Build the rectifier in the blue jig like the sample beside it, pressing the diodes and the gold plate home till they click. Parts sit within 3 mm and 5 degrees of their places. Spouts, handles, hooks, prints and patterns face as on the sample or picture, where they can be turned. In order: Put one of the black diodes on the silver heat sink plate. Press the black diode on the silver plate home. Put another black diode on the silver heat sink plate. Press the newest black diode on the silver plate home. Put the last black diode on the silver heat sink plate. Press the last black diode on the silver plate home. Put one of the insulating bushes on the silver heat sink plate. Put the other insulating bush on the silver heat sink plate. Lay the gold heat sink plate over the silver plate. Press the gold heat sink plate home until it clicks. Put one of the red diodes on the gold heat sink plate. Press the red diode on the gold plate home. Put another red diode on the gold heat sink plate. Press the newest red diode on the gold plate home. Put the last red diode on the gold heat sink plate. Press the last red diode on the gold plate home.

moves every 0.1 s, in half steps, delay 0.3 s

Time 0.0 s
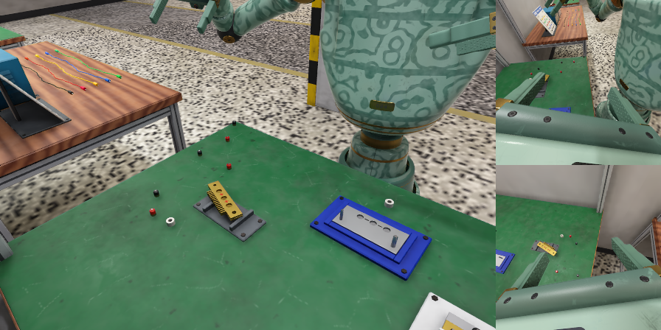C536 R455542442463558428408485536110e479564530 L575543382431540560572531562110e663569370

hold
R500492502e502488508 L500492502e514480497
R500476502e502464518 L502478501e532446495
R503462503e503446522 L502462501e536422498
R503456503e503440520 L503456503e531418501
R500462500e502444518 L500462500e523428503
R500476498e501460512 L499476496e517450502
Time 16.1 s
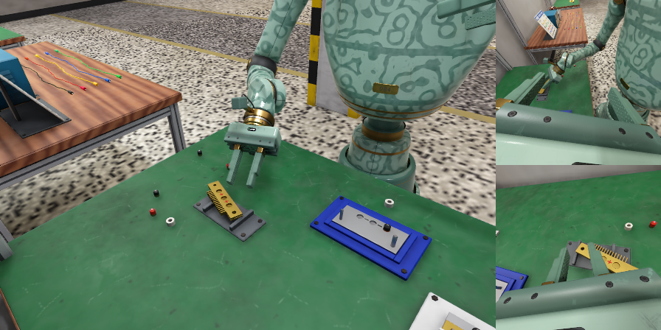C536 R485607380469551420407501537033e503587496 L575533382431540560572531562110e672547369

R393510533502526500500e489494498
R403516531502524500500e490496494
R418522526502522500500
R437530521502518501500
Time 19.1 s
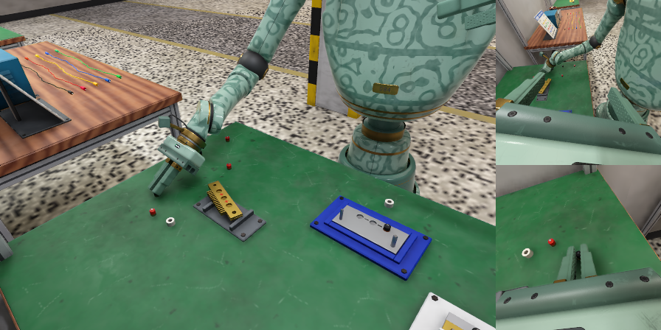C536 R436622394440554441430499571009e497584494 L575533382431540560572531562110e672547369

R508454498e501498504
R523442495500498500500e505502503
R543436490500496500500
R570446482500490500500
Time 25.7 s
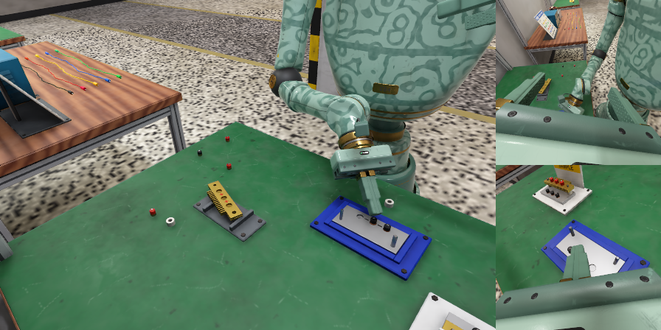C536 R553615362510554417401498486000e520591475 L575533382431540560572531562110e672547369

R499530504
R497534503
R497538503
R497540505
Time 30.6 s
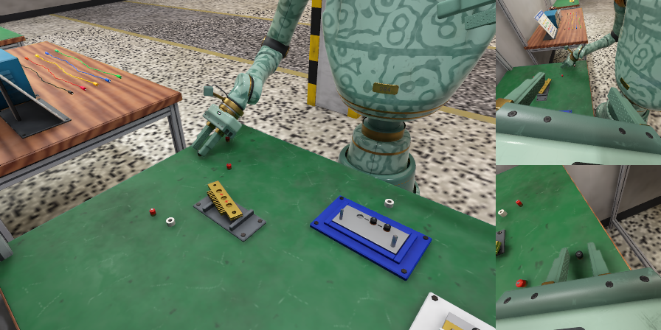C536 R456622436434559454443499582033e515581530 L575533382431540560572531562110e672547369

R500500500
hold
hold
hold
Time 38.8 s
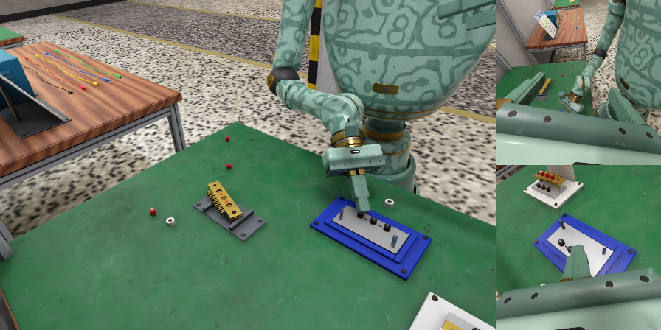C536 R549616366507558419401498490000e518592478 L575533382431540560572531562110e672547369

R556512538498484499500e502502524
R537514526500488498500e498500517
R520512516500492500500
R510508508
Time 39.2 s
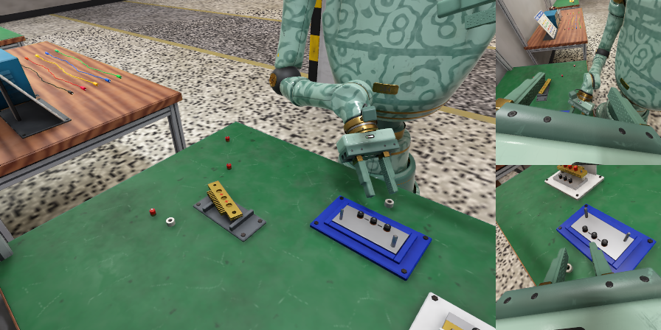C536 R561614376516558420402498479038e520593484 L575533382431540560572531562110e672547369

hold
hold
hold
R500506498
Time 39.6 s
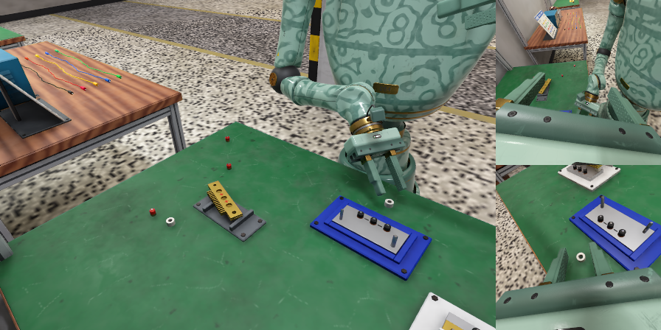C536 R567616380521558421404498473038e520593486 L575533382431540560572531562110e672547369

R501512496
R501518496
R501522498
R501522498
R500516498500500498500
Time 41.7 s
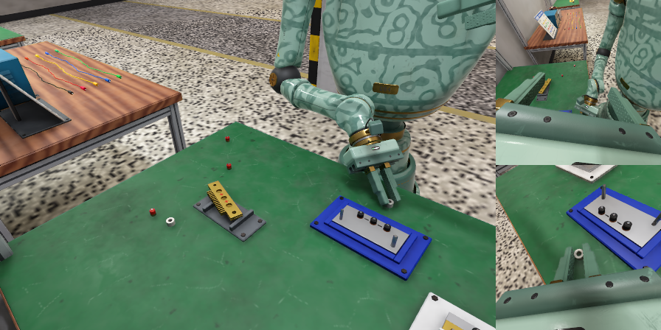C536 R567623378522557421404499473016e520593486 L575533382431540560572531562110e672547369

R484446450500506500500e512498456
R479448429500510502500e514492437
R476466415500510502500e513486425
R473486410500510500500e512482427
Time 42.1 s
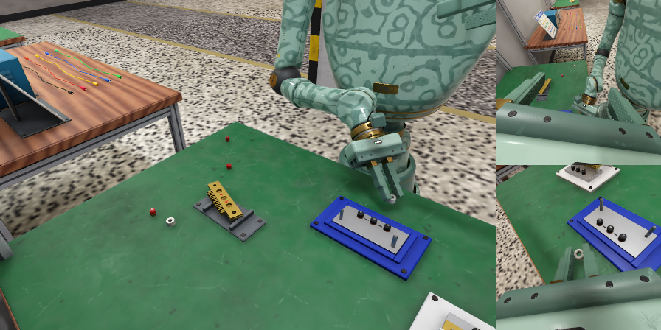C536 R566616375521557421403499474016e521593482 L575533382431540560572531562110e672547369

R475496422498508500500
R481498439498506500500
R486502460500506500500
R493504477500504500500
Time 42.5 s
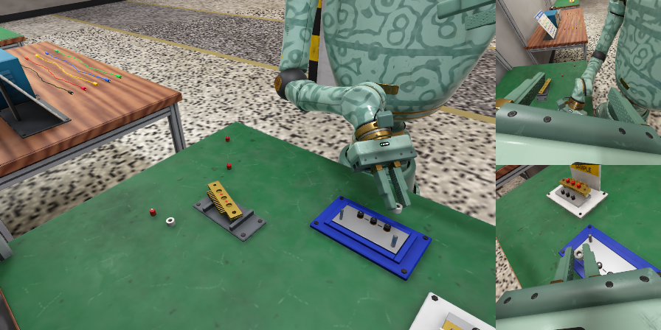C536 R561609357515558420402499481016e523590467 L575533382431540560572531562110e672547369

R496502491
hold
hold
hold
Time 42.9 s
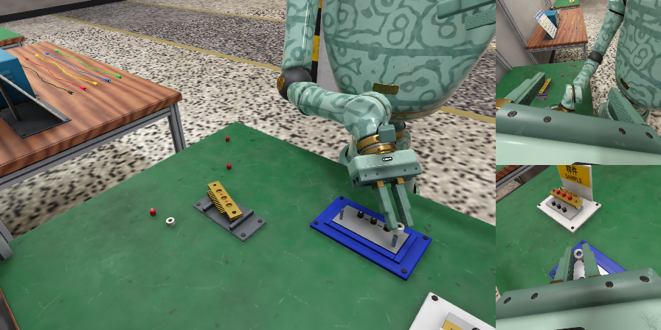C536 R558609347512557419401498485016e524587459 L575533382431540560572531562110e672547369

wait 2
R499504502
R499510502
R500510502
R500508502
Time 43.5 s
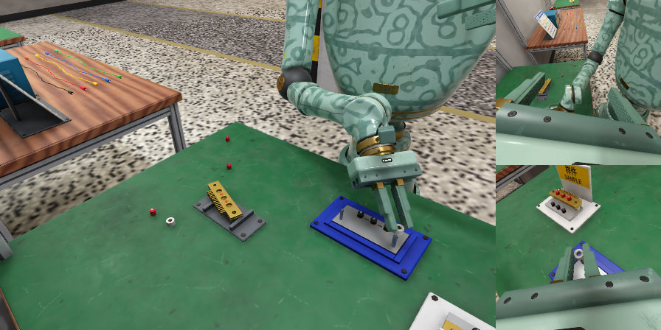C536 R558609347512557419401498485016e524587459 L575533382431540560572531562110e672547369

R500506500
R500506500
R500508500
R500510502
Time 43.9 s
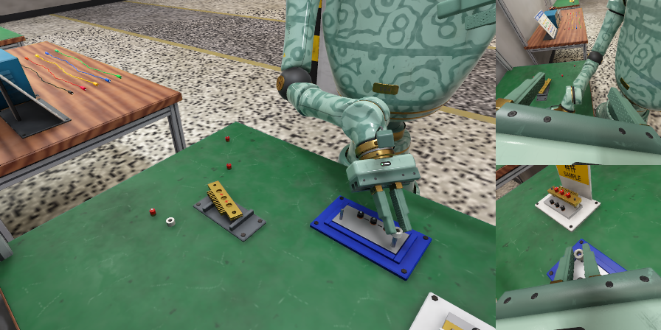C536 R558611347512557419401498485016e524587459 L575533382431540560572531562110e672547369

R500510502
R500510502
R500510500
R500510500
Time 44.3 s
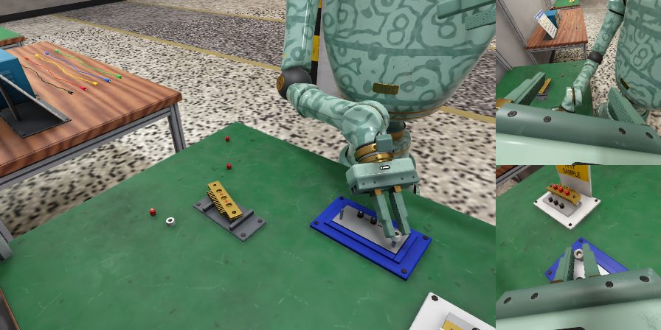C536 R558613347512557419401498485016e524587459 L575533382431540560572531562110e672547369

R500510500
R500510502
R500510502
R500510500
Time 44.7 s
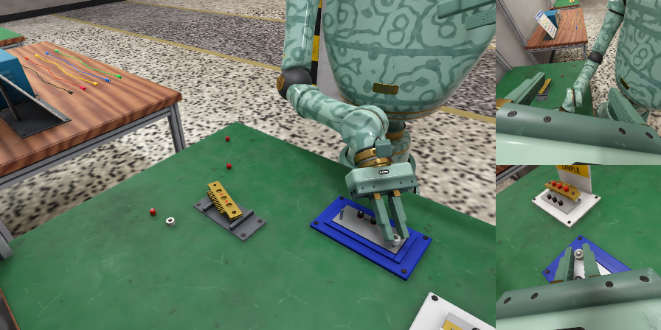C536 R558616347512557419401498485016e524587459 L575533382431540560572531562110e672547369

R500508500
hold
hold
R499502502500500500510
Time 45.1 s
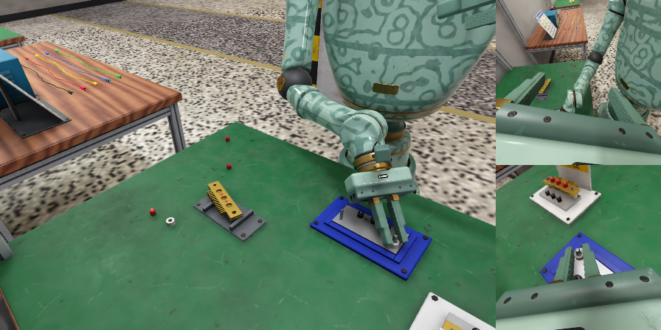C536 R558618347512557419401498485016e524587460 L575533382431540560572531562110e672547369

hold
hold
hold
hold
hold
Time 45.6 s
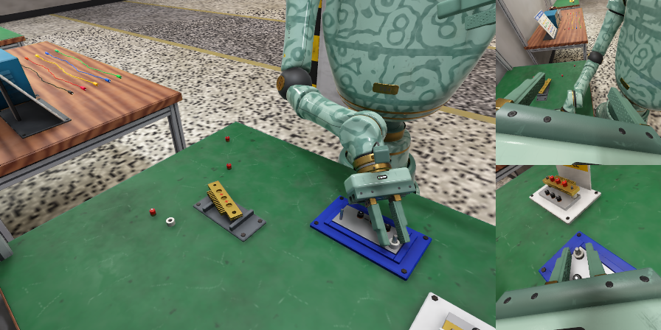C536 R557619348512557419401498485026e524587460 L575533382431540560572531562110e672547369

R500498500
hold
R500496500
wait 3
R500492502
R499480502e505502503
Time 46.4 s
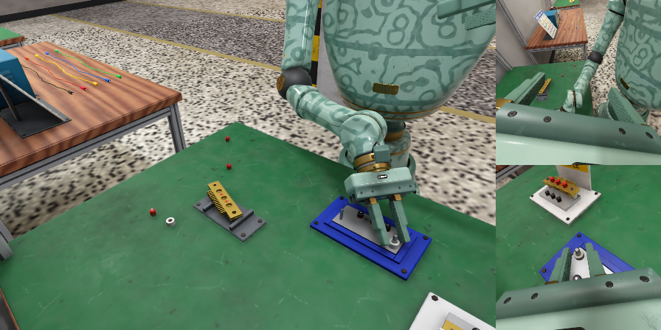C536 R557618347512557419401498485026e524587460 L575533382431540560572531562110e672547369

R490468502
R477462505500500500512
R443472511500506500500
R414488518500510500500
R397496524498514500500e453502538
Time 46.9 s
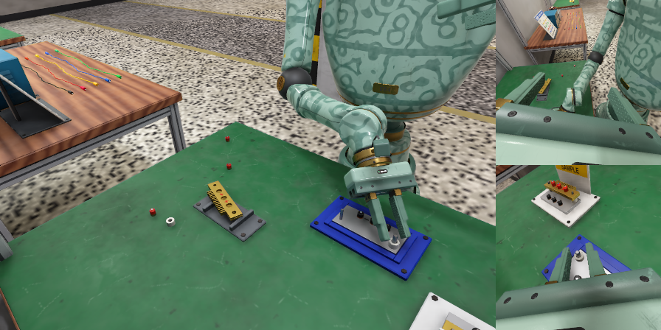C536 R556613348512557419401498485029e522587460 L575533382431540560572531562110e672547369

R389498524498518500500e461502542
R387500527498520500500e462500540
R385500525498522500500e462498538
R385500525498522500500e463496533
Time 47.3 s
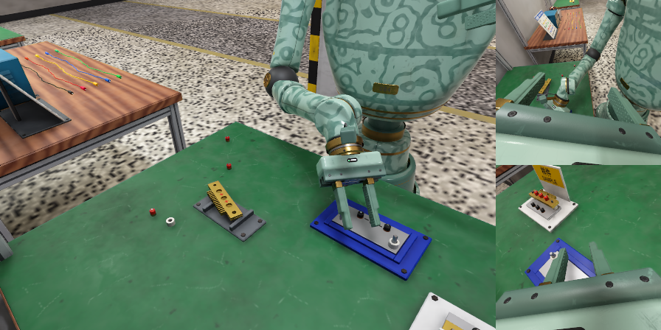C536 R540610351506557418400498492038e515587466 L575533382431540560572531562110e672547369

R387500527498522500500e464494531
R387498527498522500500e466492529
R387498525498522500500e469490526
R387500525498522500500e471488523
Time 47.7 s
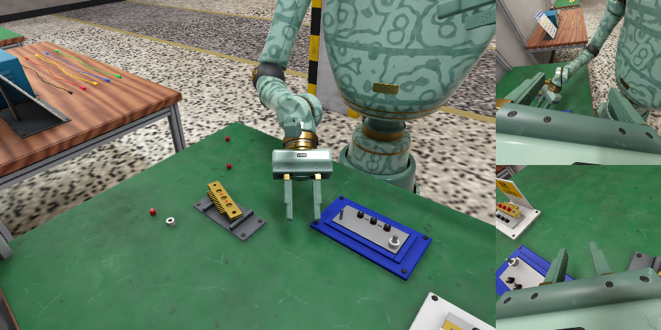C536 R512611358492556417400499509038e504586476 L575533382431540560572531562110e672547369

R387500527500522500500e470488519
R387502527500520502500e471486517
R389502524499520502500e475486514
R393506525498520500500e478486509
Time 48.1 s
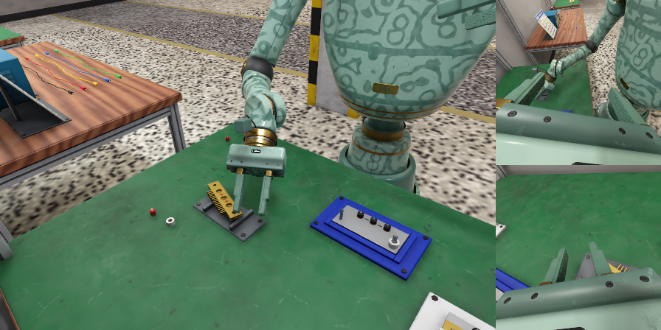C536 R490610363480555419403499523038e499584480 L575533382431540560572531562110e672547369

R403510523498520500500
R420516519498516500500
R442520514500512500500
R463516509500508500500
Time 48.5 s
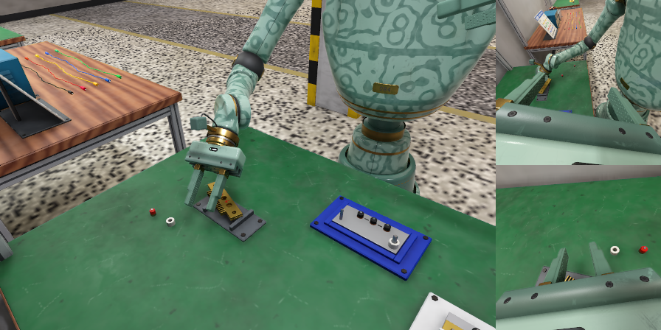C536 R465611368468554422407499538038e492581483 L575533382431540560572531562110e672547369

R481512507500506500500
R491508504
hold
hold
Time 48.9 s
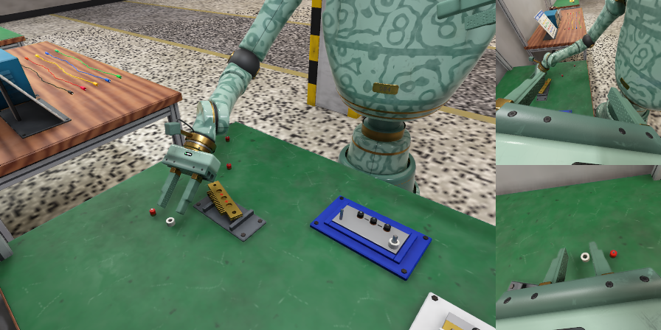C536 R452615371461554425411499546038e490580483 L575533382431540560572531562110e672547369

hold
hold
hold
R502500501
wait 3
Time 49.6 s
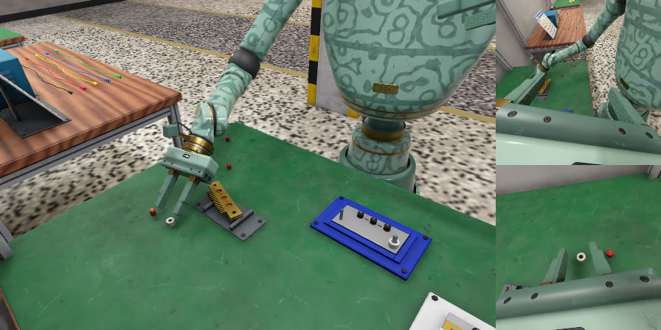C536 R450616372460554426412499548038e491580483 L575533382431540560572531562110e672547369

R500504498
R497510497
R497518497499500502500
R497522497
R500520498
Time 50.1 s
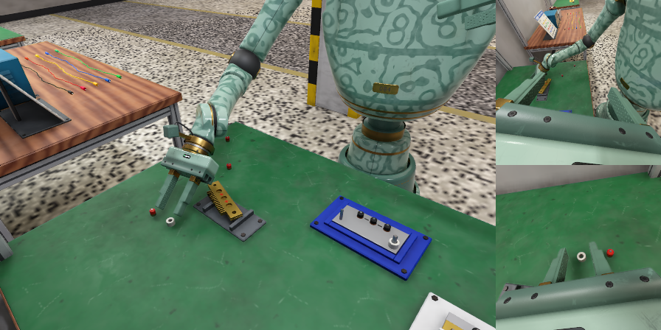C536 R451617372460554426412499547038e491580483 L575533382431540560572531562110e672547369

R500514500
R500508500
R500504500
hold
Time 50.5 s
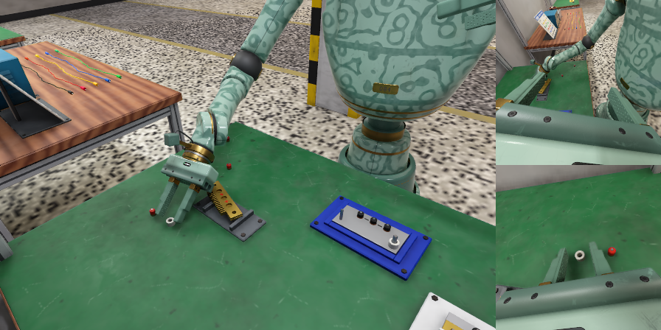C536 R450621371459553426412499547038e492580481 L575533382431540560572531562110e672547369

hold
R500498502500500500475
hold
hold
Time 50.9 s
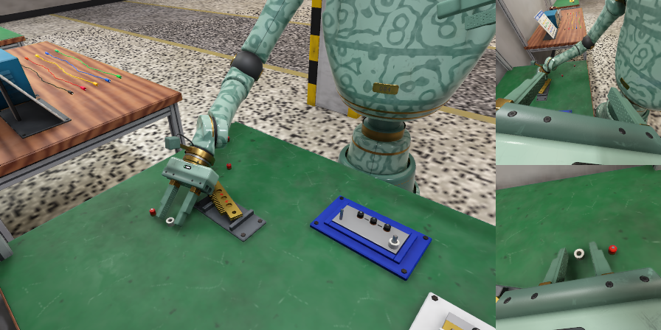C536 R450622371459553426412499547038e492581481 L575533382431540560572531562110e672547369

hold
R500500500
R500500500500500500496
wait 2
R502490500
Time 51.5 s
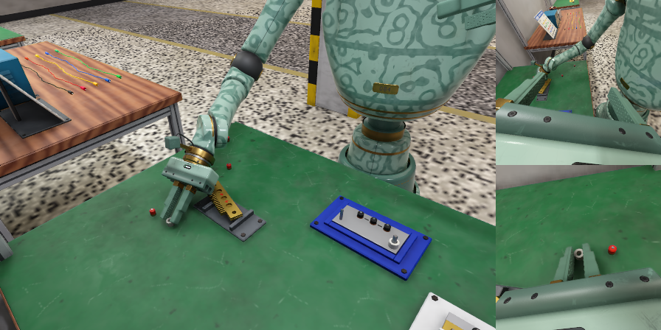C536 R450622371459553426412499547016e492581481 L575533382431540560572531562110e672547369

R506480501
R520464499e504504509
R537452500500496500500e507508513
R565450497500490500500
R589456493500484500500
R603470492500482500500
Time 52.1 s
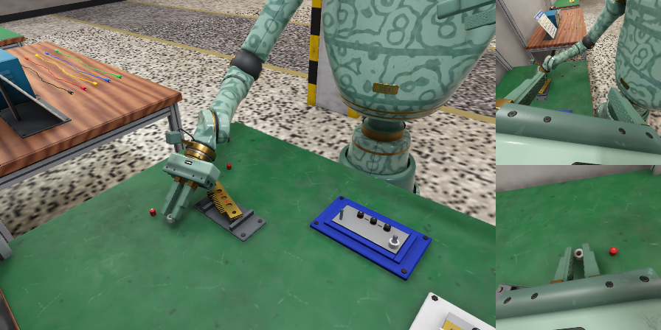C536 R452618371459553426412499547016e492581482 L575533382431540560572531562110e672547369

R611482492500480500500e527516508
R617492493500478500500e532518505
R617494493500480498500e531516501
R617498493500480498500e533516499
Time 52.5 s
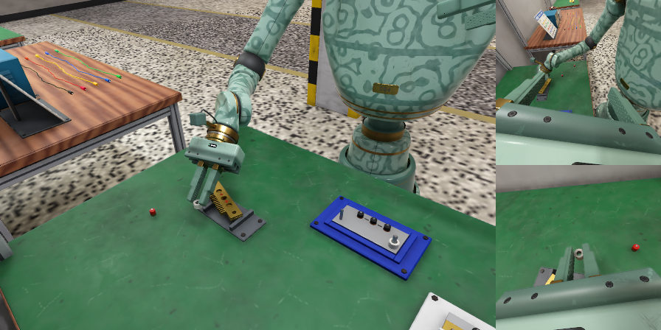C536 R473609369468553422407498537016e496584485 L575533382431540560572531562110e672547369

R617500493500480500500e534516494
R617500493500478500500e535514492
R616498493500478500500e537514489
R612498494500480500500
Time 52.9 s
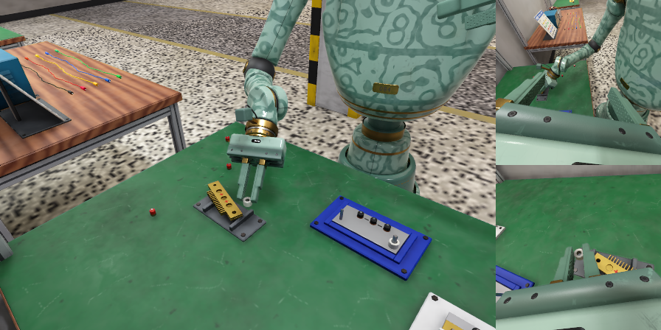C536 R495608368479553418403499524016e502587485 L575533382431540560572531562110e672547369

R606500496500482500500
R591500495500484498500
R573500497500486498500
R547502499500490500500
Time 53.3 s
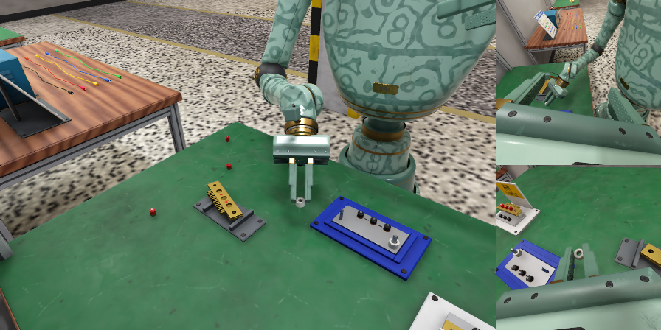C536 R521608366492553416400498509016e510590483 L575533382431540560572531562110e672547369

R526504498e516504496
R512502499500498500500e512502499
hold
hold
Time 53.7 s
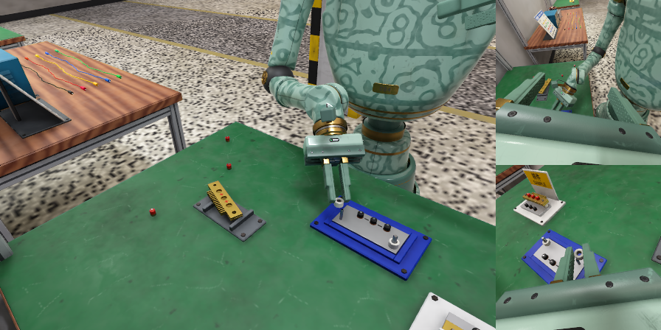C536 R537608365501553415400498498016e516591480 L575533382431540560572531562110e672547369

hold
hold
hold
R500504502
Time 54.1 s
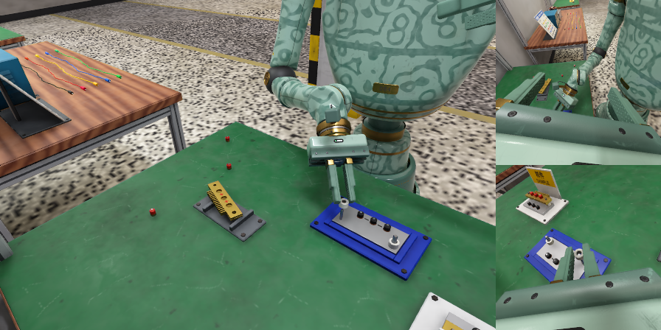C536 R538609365501553415400498498016e516591480 L575533382431540560572531562110e672547369

R500508502
R500510502
R500508502
R500506502
R499506502
R498508500
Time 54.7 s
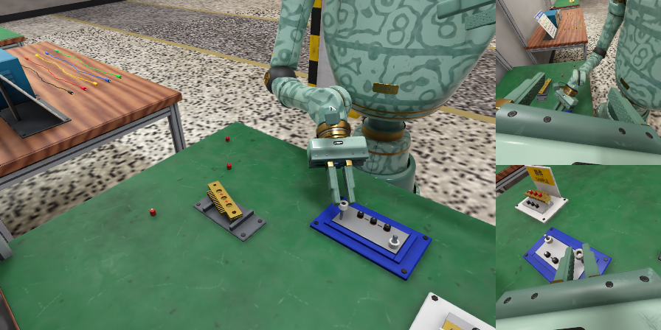C536 R538610365501553415400498498016e516591481 L575533382431540560572531562110e672547369

R500510500
R500510500
R500510502
R500510502
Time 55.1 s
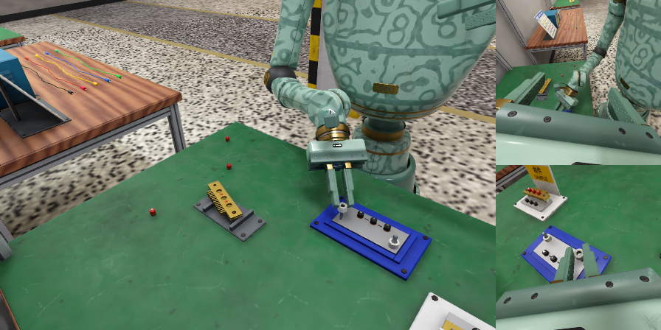C536 R538612365501553415400498498016e516591481 L575533382431540560572531562110e672547369

R500510500
R500510500
R500510500
R500512502
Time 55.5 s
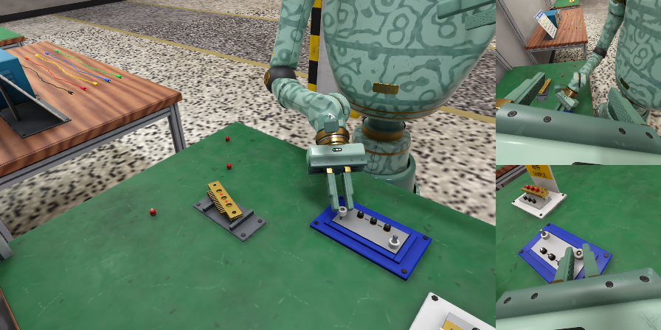C536 R538615366501553415400498498016e516591481 L575533382431540560572531562110e672547369

R500510502
R500508500
hold
hold
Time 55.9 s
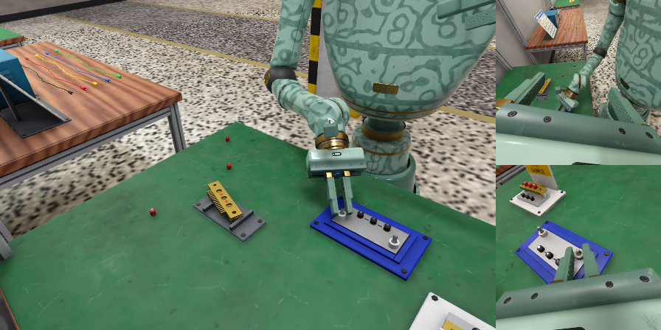C536 R538617366501553415400498498016e516592482 L575533382431540560572531562110e672547369

R500500502500500500510
hold
R500500500
hold
